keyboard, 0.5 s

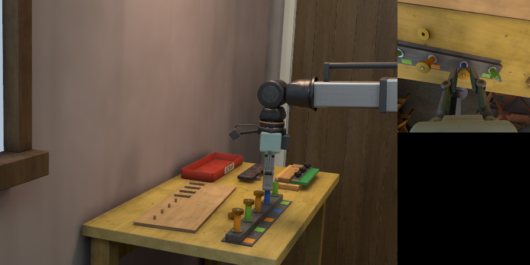R 193 370 1479, 0 100 0, 13 0 99, 27. Camera 1220, 1 17 99, 100 -4 0

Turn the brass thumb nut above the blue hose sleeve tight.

> q58 z7
